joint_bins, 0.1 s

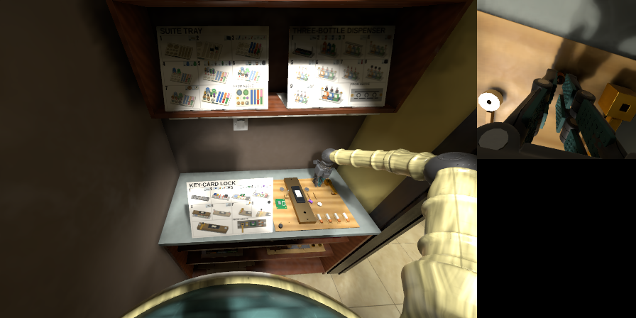R joints 93 52 49 71 -73 -55 -167, 812 -560 35, 0 0 -100, 0 -100 0, 11. Torso joints 839. Base. Camera 135 -5 847, 76 -3 -65, -5 -100 0

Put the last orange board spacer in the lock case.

132 129 128 134 125 125 133 13 129 128 128 128
